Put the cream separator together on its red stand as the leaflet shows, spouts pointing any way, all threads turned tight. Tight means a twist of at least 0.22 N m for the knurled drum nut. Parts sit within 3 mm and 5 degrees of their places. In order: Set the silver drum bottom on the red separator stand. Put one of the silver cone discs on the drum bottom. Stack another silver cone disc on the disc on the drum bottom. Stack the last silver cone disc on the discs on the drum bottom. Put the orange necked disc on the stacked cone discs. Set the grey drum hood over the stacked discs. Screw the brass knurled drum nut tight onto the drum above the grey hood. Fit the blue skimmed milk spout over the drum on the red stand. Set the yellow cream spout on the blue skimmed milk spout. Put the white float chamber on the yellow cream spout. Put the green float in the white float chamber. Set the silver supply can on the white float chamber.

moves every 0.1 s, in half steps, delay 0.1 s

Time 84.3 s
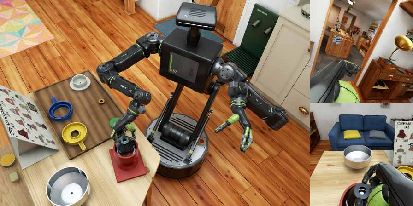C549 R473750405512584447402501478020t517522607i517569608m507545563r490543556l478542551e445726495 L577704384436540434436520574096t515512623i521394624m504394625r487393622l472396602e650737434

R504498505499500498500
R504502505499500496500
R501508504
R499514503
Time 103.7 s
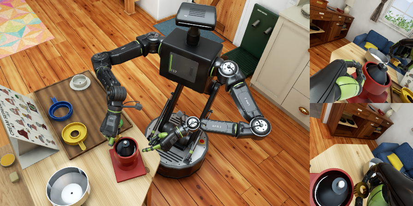C549 R462750409500600500471500404017t517524607i517568608m507545563r490543556l478541551e439716502 L500760415413542526528499596000t532422595i528390622m506460564r490463559l478462554e624733416

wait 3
R500496504 L500498504
L498498505
hold
hold
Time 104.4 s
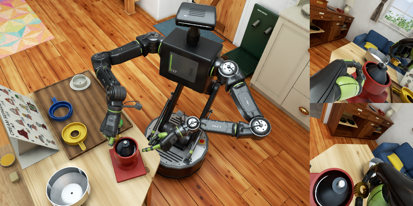C549 R462750409500600500471501404017t517524607i517568608m507545563r490543556l478541551e439716502 L500760416413542526528499596000t532422595i528390622m506460564r490463559l478462554e623733416

hold
R521498498 L484496508498500501500
R543498494 L467496515
R552498491 L462498517
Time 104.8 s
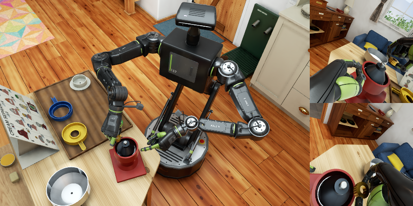C549 R465750409500600500471501404017t517524607i517568608m507545563r490543556l478541551e439716501 L498759417413542525528500596000t532422595i528390622m506460564r490463559l478462554e622734416

R544498492 L465500516498502501500
R528506495 L473502513e467504493
R511512500 L480502510
R501514504 L484504508
